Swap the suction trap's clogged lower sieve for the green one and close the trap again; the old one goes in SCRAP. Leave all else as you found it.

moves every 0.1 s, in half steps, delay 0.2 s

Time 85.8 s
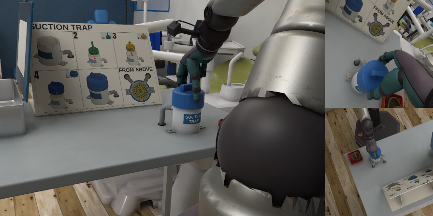C517 R518549457499600500479500598080t512499625i525594626m507594625r490542556l478542551e553455357

R503498497499538498500
R502498499498530499500t510542498m498476497r500501500
R502498499498520499500
Rt513542499i496478500
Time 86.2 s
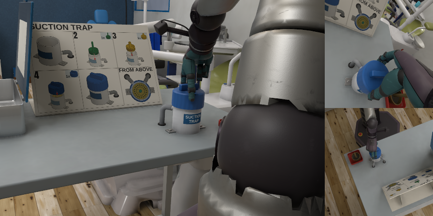C517 R518549457500600501502500600080t509499625i525593626m508595625r490543556l478542550e541451356

Rt515542499
Rt517542499
R503498497
Rt509521502i497489500m498487499
R503496497t499500500i500499500m500499500
Rt499498500i500502500m500502500
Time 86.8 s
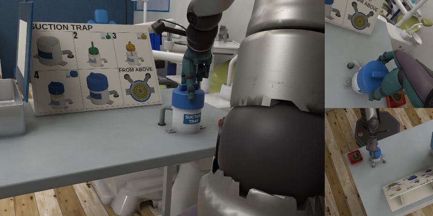C517 R518549457500600501504499600080t509498625i526593626m508595625r490543556l478542550e540451356

Rt500496499i500504500m500504500
Rt503495499i499510499m500511500r500499502l500499501
R501494498t505494499i497510498m499510500r500500504l501498505
R499484498t505495499i498506499m499506500r500499504l500499504
